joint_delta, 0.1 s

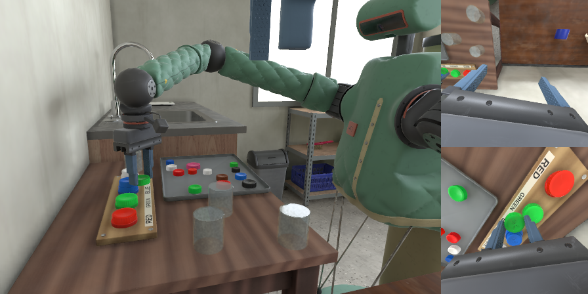R joints 110 12 -108 90 -70 77 -78, 769 141 71, -1 0 -100, 50 87 0, 41. L joints 135 78 -102 112 112 -116 38, 559 522 333, 0 0 -100, 0 100 0, 110. Torso joints 469. Camera 621 776 301, -7 -97 -24, -100 6 1

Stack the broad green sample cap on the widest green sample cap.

R487465500444500501482495 L501499501500501499501500
